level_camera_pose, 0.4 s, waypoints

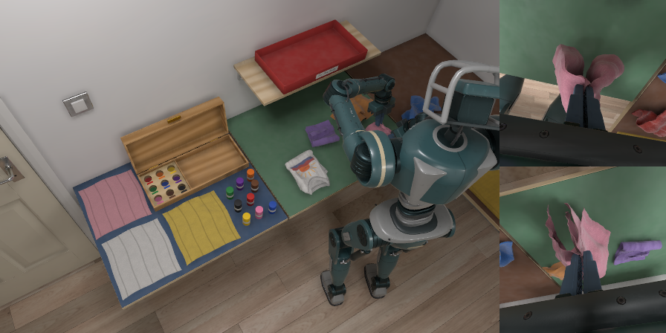R 639 1410 1068, -24 89 37, -85 -1 -52, 4. L 595 1415 1143, 11 97 -21, 86 1 51, 2. Base. Camera 1570, 2 84 54, 100 -2 0
R660852517476589537415499448004 L649854536511597479586501551002 B500500500

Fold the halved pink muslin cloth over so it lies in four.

R659852514467589531426496433006 L645853531512597479576505565006
